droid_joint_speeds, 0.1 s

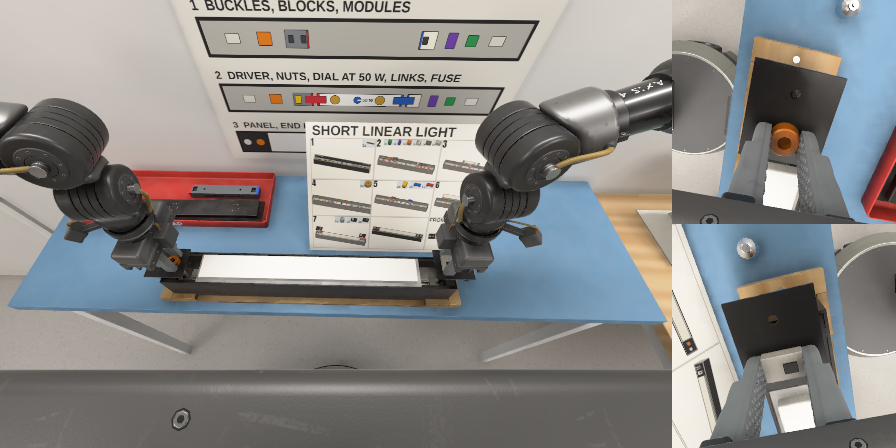R joints 99 32 -115 136 -71 -9 103, 369 -220 975, 0 0 -100, -100 2 0, 29. L joints 101 51 -117 135 -72 -8 79, 373 321 975, 0 0 -100, 100 -3 0, 20. Torso joints 816. Base. Head 0 57. Camera 121 0 1498, 54 0 -84, 0 -100 0

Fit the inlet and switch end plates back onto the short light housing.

[-0.09, -0.26, 0.02, -0.09, 0.01, -0.05, 0.17, 0.81, -0.07, -0.19, -0.03, -0.06, 0.08, -0.06, 0.11, 0.89, 0.004, 0.000, 0.000, 0.00, 0.00, 0.00]
